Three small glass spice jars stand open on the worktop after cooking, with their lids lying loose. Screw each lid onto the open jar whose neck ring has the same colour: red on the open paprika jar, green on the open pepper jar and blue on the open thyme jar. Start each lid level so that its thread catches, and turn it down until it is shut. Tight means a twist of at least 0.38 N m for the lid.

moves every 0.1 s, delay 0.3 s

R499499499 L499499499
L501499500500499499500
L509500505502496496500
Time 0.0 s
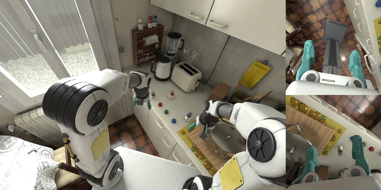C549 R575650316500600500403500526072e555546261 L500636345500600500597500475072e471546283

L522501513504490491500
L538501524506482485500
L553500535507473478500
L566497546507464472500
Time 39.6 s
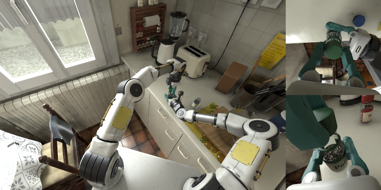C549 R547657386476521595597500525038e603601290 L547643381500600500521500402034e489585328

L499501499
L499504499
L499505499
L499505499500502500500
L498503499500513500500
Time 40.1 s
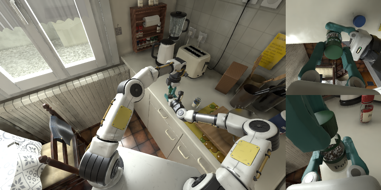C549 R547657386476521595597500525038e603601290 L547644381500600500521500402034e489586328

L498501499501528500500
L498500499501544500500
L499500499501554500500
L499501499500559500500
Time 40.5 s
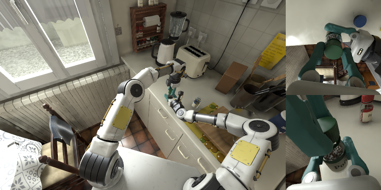C549 R547657386476521595597500524038e603601290 L547645381500600499510499400034e488587328

L499501499500561500500
L499500499500561500500
L498500498501561500500
L498500498501561499500
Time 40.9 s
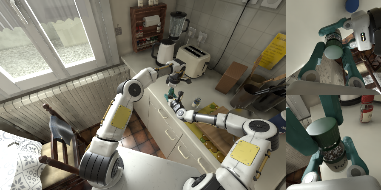C549 R547657386476520595597500524038e603601290 L547646381500600500441500420034e487589329

L498500498500561500500
L498500499500561500500
L499500499500560500500
L498500499500561500500
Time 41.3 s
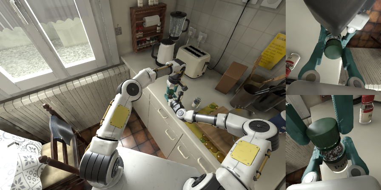C549 R546657386476520595597499525038e603601290 L547646381500600500400500491034e486590331

L498500498500561500500
L498500498501561500500
L498499499501561500500
L498500499500561500500
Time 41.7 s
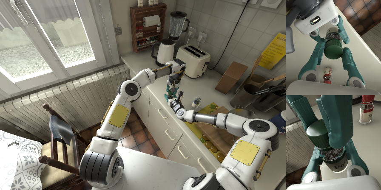C549 R546657386476520595597499525038e603601290 L548646381500600500426500567034e485592331

L498500499500561500500
L498499499501560500500
L497499499501561500500
L497499499501560500500
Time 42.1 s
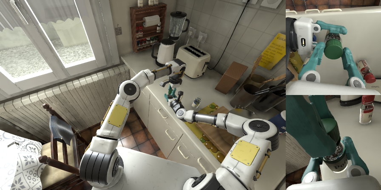C549 R546657386476520595597499525038e603601290 L548646381500600500490500600034e485593332

L498499500500561500500
L498499500501560500500
L498499499501559500500
L498499499501556500500
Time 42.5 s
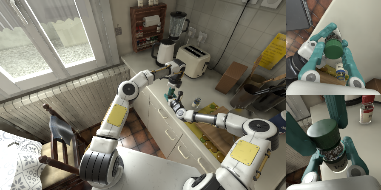C549 R546657386476520595597499525038e603601290 L548646381500600500567500574034e484595333

L498499499500549500500
L498499499500532500500
L498499498500515500500
hold
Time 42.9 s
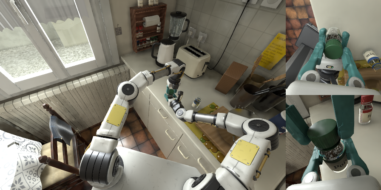C549 R547657386477521595597499523038e602601290 L547646381500600500600500504034e484596333

hold
L499499499500512500500
L499499499500522500500
L499499498500528500500
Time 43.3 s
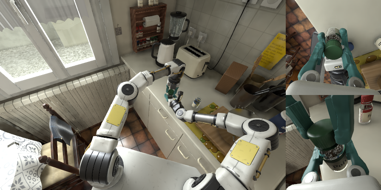C549 R546657386477521595597499523037e602601290 L547646381500600500597500477034e483597333

L498499498501527500500
L498499498501519500500
L498498499500510500500
hold
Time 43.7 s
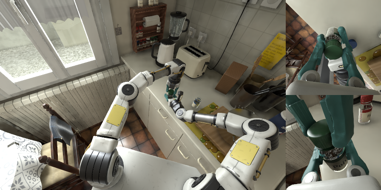C549 R547657386478521595597499523037e602601290 L548646381500600500588499452035e483597334

hold
hold
L499499499500501500520
hold
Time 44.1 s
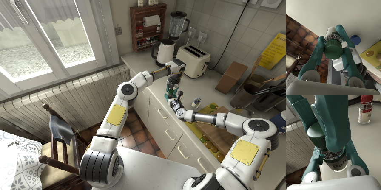C549 R547657386478521595597499523037e602601290 L547646381500600500581499442034e483597334

hold
hold
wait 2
L499493498500494500500
L499481498500483500500
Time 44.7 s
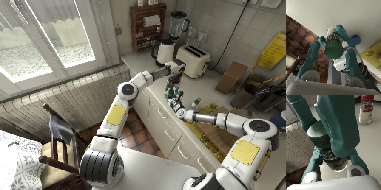C549 R547657386476521595597500525037e603601290 L547646381500600500581500441054e484597334

L499469499500468500500
L498459499500454500500
R496498505 L495457501500445500500
R490499516500499500500 L490459505500441501500
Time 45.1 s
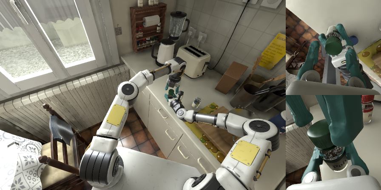C549 R547657386476521595597500525037e603601290 L547641381500600500589500454054e484596333

R484499528 L481467512500441500500
R480500537500498500500 L473475518500441500500
R478498541 L474483517500441500500
R477498542500498500500 L486488508500441500500
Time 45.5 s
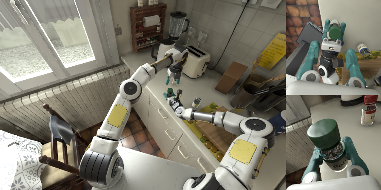C549 R544657391475521595597500525037e601602292 L545625383500600500596500527054e487590330

R477498542 L502492495500440500500
R478498542500498500500 L517496484500440501500
R478498541500498500500 L523499480500441501500
R477498542500498500500 L522500481500440500500
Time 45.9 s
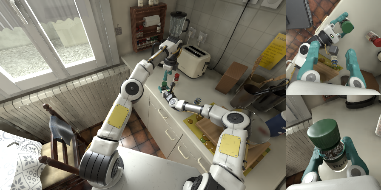C549 R535657409472521594596500528037e589609304 L539618387500600500536500593054e490588328

R479499538 L514500487500441500500
R481499533500499500500 L506499492500441500500
R487503523 L501499496500440500500
R493509512 L499499497500440500500
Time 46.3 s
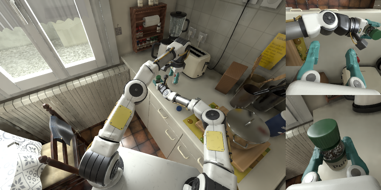C549 R527657425470521593595500531037e576615310 L546618382500600500466500594054e493587326

R498513504 L499499498500446500500
R500514500 L499499498500458500500
R501513498500500500519 L499500498500473500500
R501507497 L498500498500487500500
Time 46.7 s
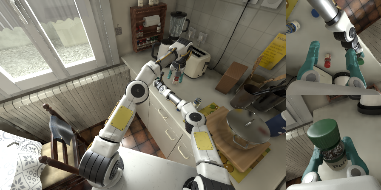C549 R523660434469521593595500532037e560628313 L548618381500600500405500531054e495587325

R501501497
L499499498
hold
hold
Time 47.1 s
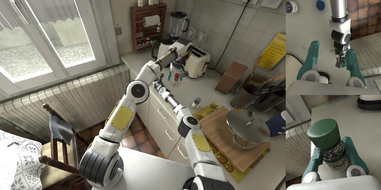C549 R523664434469521593595500532042e556633312 L547618381500600500400500507054e495587326

hold
hold
hold
hold
L499500497
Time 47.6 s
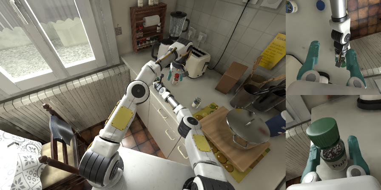C549 R523664434469521593595500532056e556633312 L547618381500600500400500508054e495587325

hold
hold
hold
R494488494502499500500
R499491488501499500500e524474504
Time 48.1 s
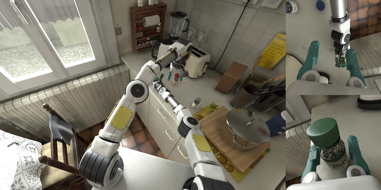C549 R523664434469521593595500532056e556633312 L547618381500600500400500508054e494586326

R507496484
R512500484498501500500
R507496485499501500500
R507491478
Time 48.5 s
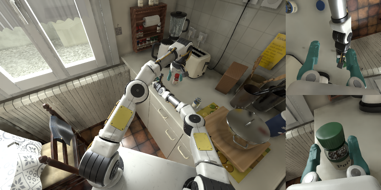C549 R522662432468520593595500533056e561629312 L547618381500600499400500508054e494586325

R511485464
R519483454500504500500
R525486451500508500500
R530490453500513500500
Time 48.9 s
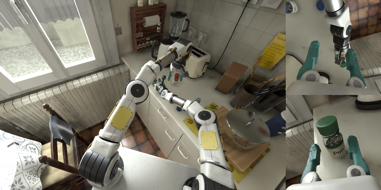C549 R526661424469521593595500531056e571619312 L548618381500600499400500508054e494586325

R533494456500517500500e520473484
R535496458500520500500e515476485
R536496458500521500500
R537495457500521500500
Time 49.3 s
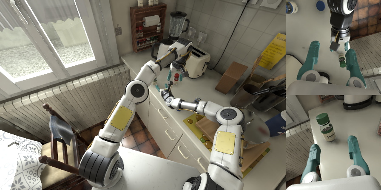C549 R539656403485521597599500515056e588601303 L547618381500600499400500508054e494587326

R537495458500521500500
R537496458501521500500 L502506495
R537495457501522500500 L507519491
R536495457500522500500 L512533486501499500500e488499506
